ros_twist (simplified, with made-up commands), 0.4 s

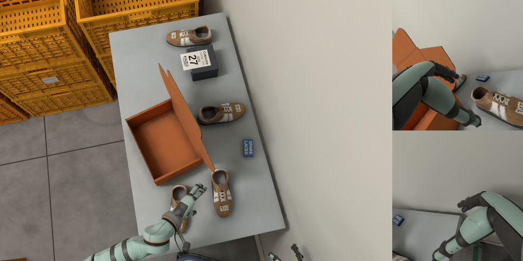R 352 -172 146, 65 61 -46, 44 -79 -42, 81, tips 13 -10 103, 18 89 104, 3 90 105. L 433 132 163, 37 -36 -86, -89 11 -43, 76, tips 13 5 104, 18 -84 106, 3 -84 105. Base. Camera 323 105 1266, 30 9 -95, 27 -96 0

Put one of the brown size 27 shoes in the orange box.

right_twist: {linear: {x: 0.001, y: 0.000, z: 0.000}, angular: {x: 0.00, y: 0.00, z: 0.00}}
right_gripper: {position: 0.081}
right_thumb: {thumb_x: 0.000, thumb_y: 0.000, thumb_z: 0.000}
right_index: {index_x: 0.000, index_y: 0.000, index_z: 0.000}
right_middle: {middle_x: 0.000, middle_y: 0.000, middle_z: 0.000}
left_twist: {linear: {x: 0.031, y: -0.059, z: -0.029}, angular: {x: 0.52, y: -0.05, z: -0.45}}
left_gripper: {position: 0.076}
left_thumb: {thumb_x: 0.000, thumb_y: 0.000, thumb_z: 0.000}
left_index: {index_x: 0.000, index_y: 0.000, index_z: 0.000}
left_middle: {middle_x: 0.000, middle_y: 0.000, middle_z: 0.000}
cmd_vel: {linear: {x: 0.000, y: 0.000}, angular: {z: 0.000}}
